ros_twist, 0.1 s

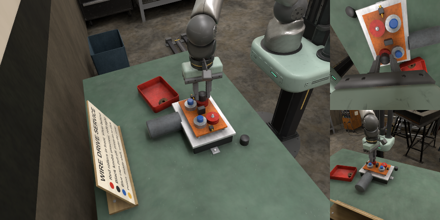R 500 225 106, 0 0 -100, 99 -17 0, 26. Camera 727 765 648, -13 -69 -71, -95 30 -12

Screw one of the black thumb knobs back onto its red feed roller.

twist: {linear: {x: 0.000, y: 0.000, z: 0.000}, angular: {x: 0.02, y: 0.00, z: -2.27}}
gripper: {position: 0.000}
